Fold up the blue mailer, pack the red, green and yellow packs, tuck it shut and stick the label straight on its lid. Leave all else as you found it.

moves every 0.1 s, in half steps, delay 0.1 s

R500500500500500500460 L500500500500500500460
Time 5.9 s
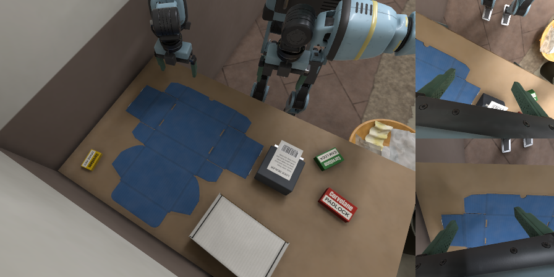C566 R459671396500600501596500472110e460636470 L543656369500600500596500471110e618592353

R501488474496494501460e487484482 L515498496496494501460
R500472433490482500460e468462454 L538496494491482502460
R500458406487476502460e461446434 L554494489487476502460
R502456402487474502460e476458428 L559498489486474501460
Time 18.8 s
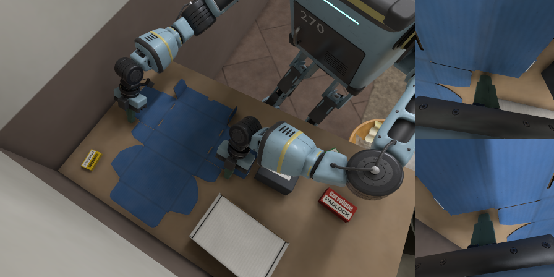C566 R411700363478591465585500447000e480647434 L502700306478591465585500447000e575625285

R537508580519502488500 L541510582520500487500
R532508576519500488500 L537510583519502488500
R527508562516500488500 L529510568518502487500
R509508526511500492500 L509510533513500490500
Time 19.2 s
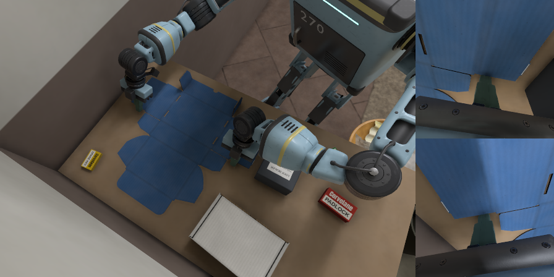C566 R417701376484596476585501447000e480650444 L509700319484595475585500447000e575627286

R490508490508500494500 L493510500511500494500
R482510473 L484512482509500496500
R483512470504500499500 L479514476
R487512480 L482514476
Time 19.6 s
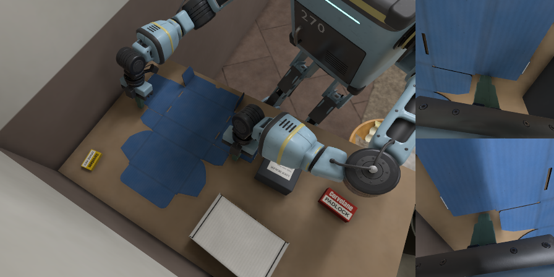C566 R418701378488597481585500447000e479648441 L509701322488598482584500446000e575627286

hold
hold
hold
R500508480 L484510485
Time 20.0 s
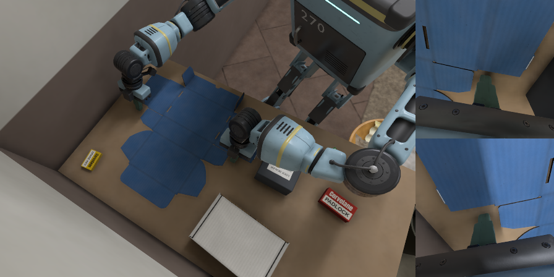C566 R417701376488598483584501447000e478646437 L508701320489598483584500446000e574627286

R507504470 L474506482498500501500
R515504466499500498500 L469506488
R518506477 L473508500
R512508489 L481508504
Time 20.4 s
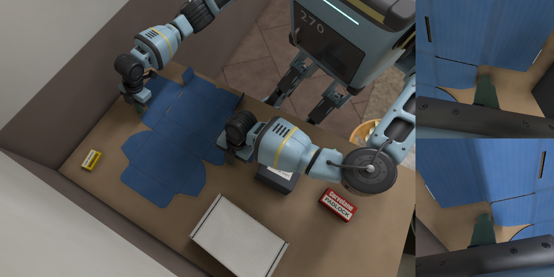C566 R418701372489598483585501447000e479646435 L505701319490598483584500446000e573627287

R505504494 L488506504
R505484494 L488486504
R511460492 L483462508
R518444487e491488512 L478444514
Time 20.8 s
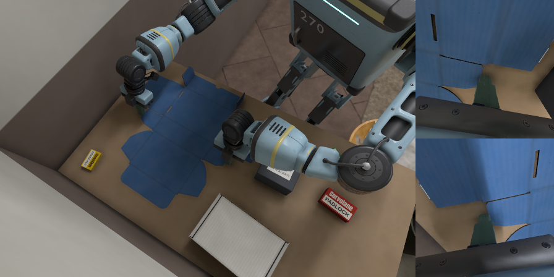C566 R419700371488598483584501446000e479646435 L503700319490598482584499446000e571626288

R524452485e493490508 L479448518
R505488496e498494501 L498484507
R483526510 L517520492
R478548514499500498500 L522546489
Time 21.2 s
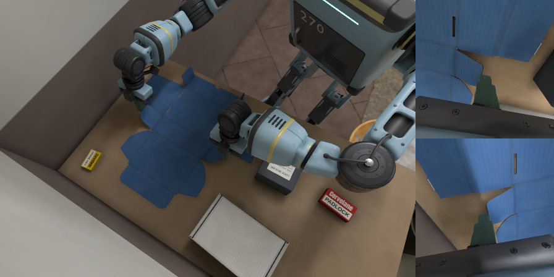C566 R421691369488598483584501446000e477644436 L501692320489598482584499446000e570622288

R487550510 L514550492
R501534502 L501536502
R511512494 L490512507
R513488490 L486488511
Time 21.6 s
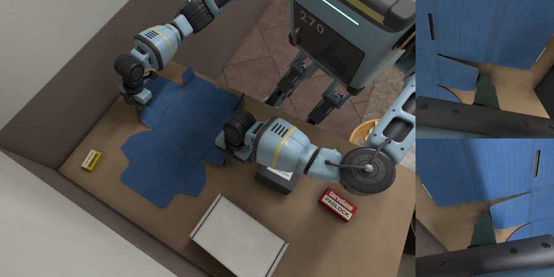C566 R419701371489598483584500446000e479646435 L503701318489598482584500446000e572627288

R512474493 L487474510
R520462487 L478460514
R528460481 L472456519
R541464475498498494500 L460460527504500505500
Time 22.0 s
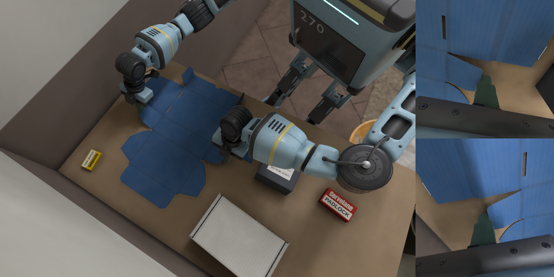C566 R421695370488598483584501446000e478646436 L501696320489598482584499446000e570624289

R551474467494498489500 L449470535507502510500
R557488463492498486500 L441484539508502511500
R554494465493498488500 L443494535507500512500
R553504468493498488500 L448502534507502512500
